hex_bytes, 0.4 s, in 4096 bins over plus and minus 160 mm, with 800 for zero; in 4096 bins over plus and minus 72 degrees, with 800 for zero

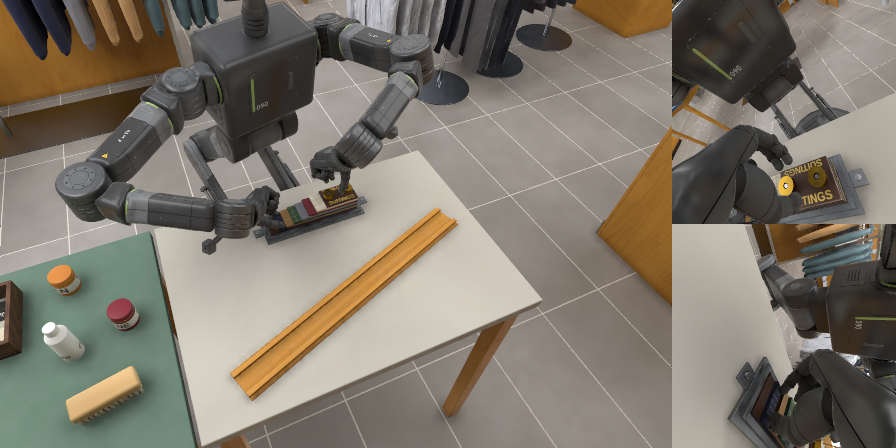R -147 839 728, 57 78 25, -40 0 92, 13, tips 14 27 124, 15 67 125, 6 43 73, -10 41 65, -21 40 59. L -4 776 788, 1 100 0, 60 0 -80, 34, tips 15 -22 125, 24 -71 126, 7 -72 125, -10 -40 66, -21 -39 59. Base. Camera 872, 0 76 65, 100 0 0

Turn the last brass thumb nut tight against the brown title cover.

800800800800800800DE78008008008008008008008008008008008008008008007447C17FA80C7FD55BA43800800800800800800800800800800800800800800800800800800
